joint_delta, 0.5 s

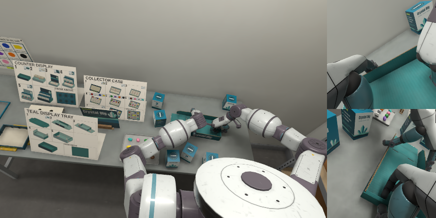R joints 78 47 -95 83 97 -56 -52, 648 -250 25, -9 -28 -96, 11 95 -28, 3, tips 24 39 133, 28 70 132, 9 55 83. L joints 47 16 -59 92 9 -78 58, 695 -66 40, 2 -1 -100, -100 0 -2, 119, tips 18 45 130, 32 -153 142, 6 -152 150. Torso joints 559. Base. Camera -90 224 1269, 58 -4 -81, 6 -99 9

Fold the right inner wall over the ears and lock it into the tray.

R449531568483612523373497t502519493i504482489m500501496 L497498496495487504508500t504496504i500505503m500500500 B500500500
